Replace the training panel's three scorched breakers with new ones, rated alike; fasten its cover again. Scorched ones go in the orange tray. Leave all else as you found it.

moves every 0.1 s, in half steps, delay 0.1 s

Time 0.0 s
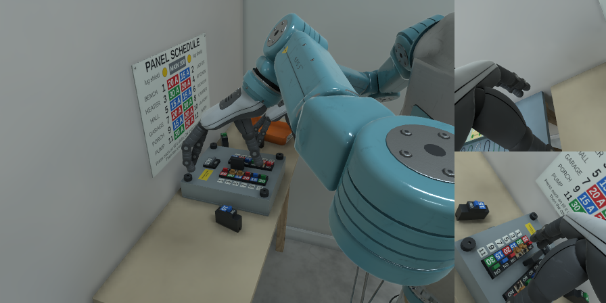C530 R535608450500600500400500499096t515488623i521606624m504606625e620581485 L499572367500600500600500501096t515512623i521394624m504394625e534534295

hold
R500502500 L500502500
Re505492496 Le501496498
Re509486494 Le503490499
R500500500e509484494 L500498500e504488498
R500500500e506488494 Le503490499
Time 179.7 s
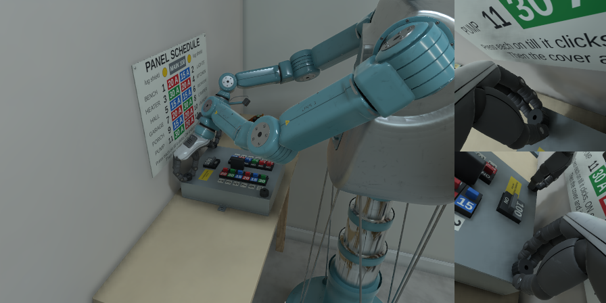C530 R485637500497600501435499424018t515531624i525563625m506564625e569576527 L466637450496600501581502559019t515471624i524438625m506438625e525583401

R500502500500552500500 L500502500500552500500t502488497
R500502500499556503500 L500502500498554501500t502487497i499506499m500506498
R499502498499550503500 L502502499498550501500t502485495i498507498m500507497
R497502499498536501500 L501502502498536501500t501486496
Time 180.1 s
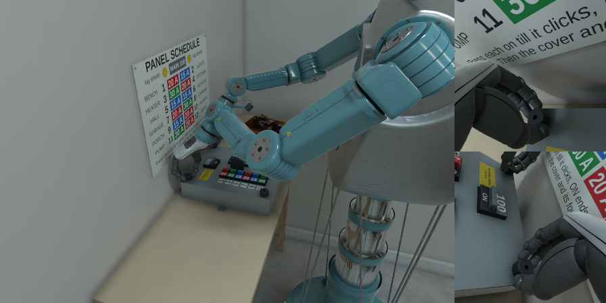C530 R485637500496600502412498452018t514531624i525563625m506564625e575579530 L467637450496600501597503525018t516471624i524437625m507438625e524586389

L501504502500518500500
hold
hold
Rt502511497i498495498m500495498 Lt500490497i499506498m500505498
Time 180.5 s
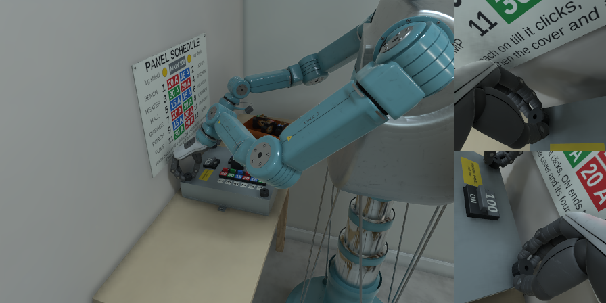C530 R485637500497600502409498459018t514530624i524562625m506564625e576580530 L467637450496600501598504517018t516471624i523437625m507438625e524586387

Rt501504499i499498499m500498499 Lt500497499i500502499m500502499
Rt500499500i500501500m500501500 Lt500501500i500499500m500499500
Rt500499500i501501500 L500502500t500501500i500499500m500499500
Rt500499500i500502500m500502500 Lt500502500i500498500m500498500
Rt500498500i500503500m500503500 Lt500502500i500498500m500498500
R500500500t500496500i500506500m500505500 Lt500505500i500495500m500493500
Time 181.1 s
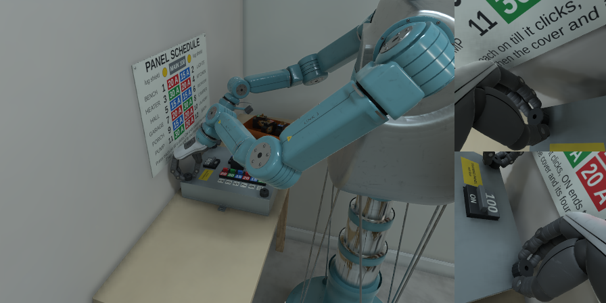C530 R485637500497600501409498459023t514527624i524564625m506566625e576580530 L467637450496600501598503517023t516473624i524434625m507436625e524586387

Rt501496500 Lt500503500m500493500
Rt501498500i500503500 Lm500495500
Ri499501500 Lt499500500m500499500
hold
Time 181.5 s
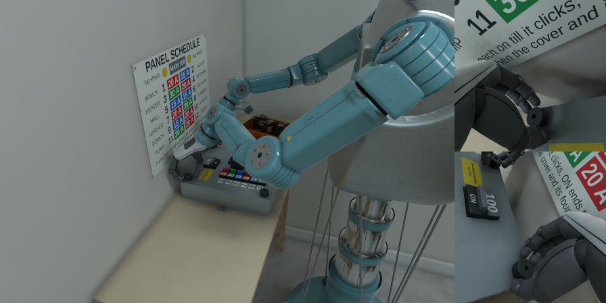C530 R485637500497600501409498459031t515524624i524570625m506570625e576580530 L467637450496600502598503518032t516476624i524430625m507429625e524586387

R500500500500494500500 L500500500500494500500
R500500500500484500500 L500500500500488500500
R501502502502462499500 L500500500500488500500
R501502502501442497500 L501500502500490500500
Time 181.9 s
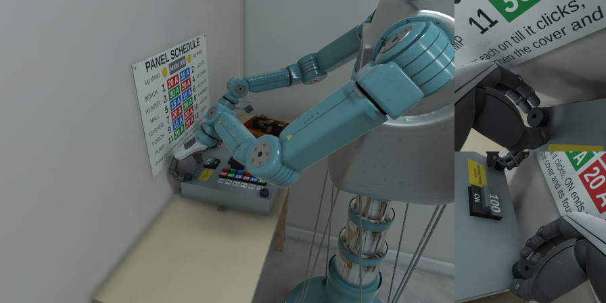C530 R485638500497600502416498446031t515524624i524570625m506570625e574579530 L467637450496600501597503524031t515476624i524430625m507430625e524586389

R499498498500450500500 L498498501500486500500
R500494500500470500500 L500496500500484500500
R507492506502486499500 L510492503500490500500e498496507
R510488515 L516490509
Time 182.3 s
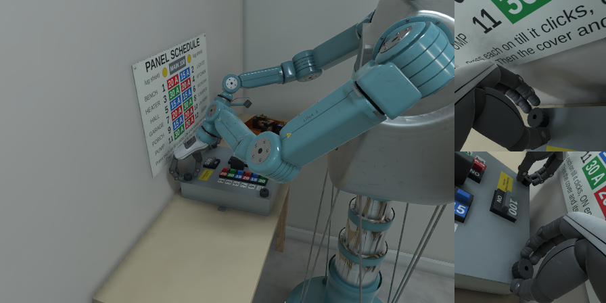C530 R485637500497600501432499427031t515524624i524570625m506570625e570576528 L467636451496600501595503532031t515476624i524430625m507430625e525586392

R495492525 L506492523
R478498532 L497498537i500501500
R487500539m500499500 L508500544
R510502543i499496499 L526500535m500504499
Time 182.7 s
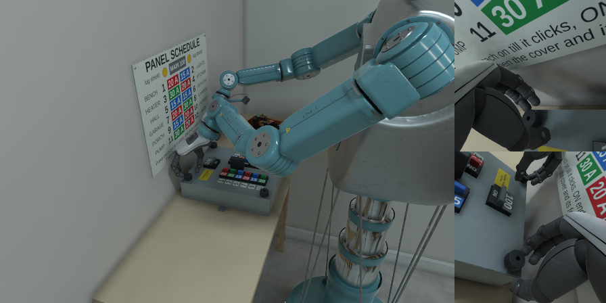C530 R483635506497600501432499426033t515524624i524573626m506570625e568574528 L468636456496600501594503533033t515476624i524430625m507426626e525584397

R530502534i500495499 L540500517m500506499
R541502519 L545502500
R542502497i500497500 L537504480m499506498
R535502480 L524502466m499502499
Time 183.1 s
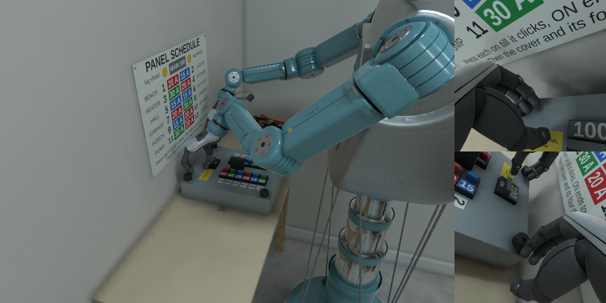C530 R490636511497600502432499427030t515524624i524569625m506570625e576576534 L476636457496600501595503532030t515476624i524430625m507432625e528587396

R530502472i500501500e529506519 L515502460m500499500
R527502469i500501500 L508500459m500498501
R514500463 L493500464e492502462
R495500459m500502501 L476500469
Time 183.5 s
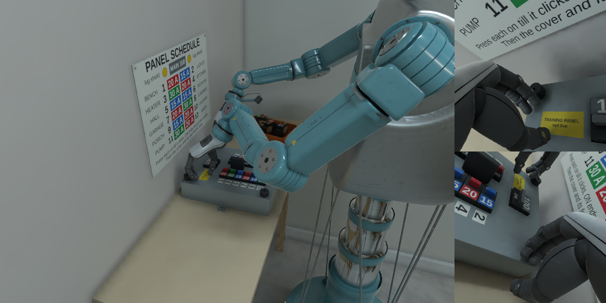C530 R495636504497600502432499427030t515524624i524569625m506568625e580577537 L478636449496600501595503532031t515476624i524430625m506431625e528590387

R476502464 L463502480m500499500
R464502479 L457500494
R460502502 L465500520i501495501
R458500524m500504501 L475500541i501495501
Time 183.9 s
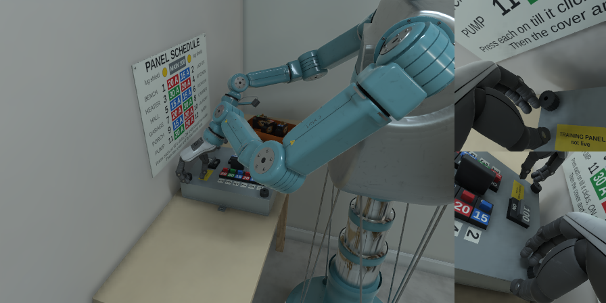C530 R490636499497600501432499426031t515524624i524569625m507570625e574577531 L470636447497600501594503533030t515476624i523432625m506430625e525588387

R457500539 L482500554i501496501
R465500543 L490500555i501500500
R486500543i500499500m500498499 L508498546i500501500
R509500541i499497500 L528500535i500502499m501503499
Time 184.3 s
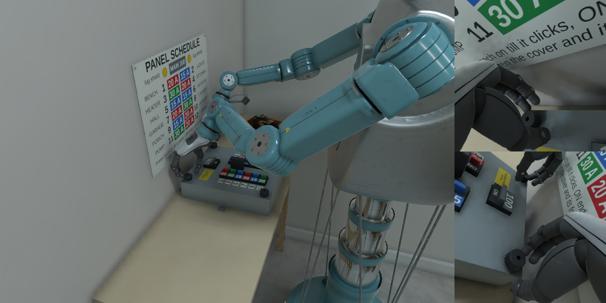C530 R483636506497600501432499426034t515524624i524573626m507572625e568574528 L468636456496600501594503533034t515476624i524428626m506426626e525584398

R528500536i499495500 L541500519m500505499
R541502523m500499500 L548500502m500506499
R545502500i500494499 L539502479m499506498
R538500482i501498499 L525502465m499504499e502516459
